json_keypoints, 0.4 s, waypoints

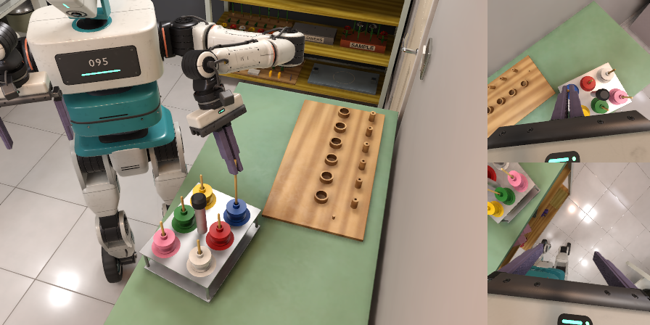R 341 -151 316, 0 0 -100, 0 -100 0, 128. L 487 291 261, 36 20 -91, 50 -87 0, 5. Base. Camera 1232 155 1055, -68 14 -72, 21 98 -1
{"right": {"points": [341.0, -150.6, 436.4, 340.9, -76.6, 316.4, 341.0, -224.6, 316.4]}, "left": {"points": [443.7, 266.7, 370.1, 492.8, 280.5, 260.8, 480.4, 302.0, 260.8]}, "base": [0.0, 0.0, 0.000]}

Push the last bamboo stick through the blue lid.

{"right": {"points": [341.0, -150.6, 436.4, 341.0, -76.6, 316.4, 341.0, -224.6, 316.4]}, "left": {"points": [444.1, 266.5, 308.7, 491.9, 282.4, 199.3, 481.9, 299.8, 199.3]}}
